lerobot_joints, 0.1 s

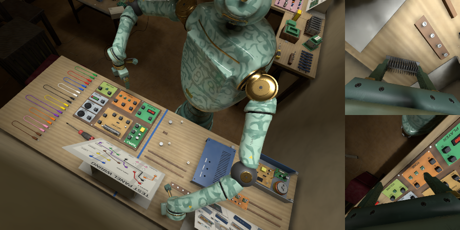R joints 56 62 -75 110 95 -93 76, 394 -313 130, 0 1 -100, 0 100 1, 110. L joints 55 46 -72 59 95 -78 99, 497 419 33, 0 0 -100, -91 42 0, 71. Torso joints 397. Base. Camera 571 364 1034, -31 -33 -89, -85 52 10
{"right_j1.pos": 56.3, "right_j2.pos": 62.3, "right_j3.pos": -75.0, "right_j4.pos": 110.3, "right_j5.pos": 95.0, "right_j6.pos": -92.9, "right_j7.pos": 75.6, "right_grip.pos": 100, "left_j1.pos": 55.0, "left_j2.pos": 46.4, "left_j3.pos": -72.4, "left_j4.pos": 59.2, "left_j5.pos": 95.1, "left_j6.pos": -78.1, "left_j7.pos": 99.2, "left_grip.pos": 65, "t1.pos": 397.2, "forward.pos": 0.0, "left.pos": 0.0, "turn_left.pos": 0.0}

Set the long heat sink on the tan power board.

{"right_j1.pos": 56.3, "right_j2.pos": 62.3, "right_j3.pos": -75.0, "right_j4.pos": 110.3, "right_j5.pos": 95.0, "right_j6.pos": -92.9, "right_j7.pos": 75.5, "right_grip.pos": 100, "left_j1.pos": 55.9, "left_j2.pos": 47.9, "left_j3.pos": -72.2, "left_j4.pos": 62.2, "left_j5.pos": 95.8, "left_j6.pos": -80.2, "left_j7.pos": 99.8, "left_grip.pos": 56, "t1.pos": 397.3, "forward.pos": 0.0, "left.pos": 0.0, "turn_left.pos": 0.0}
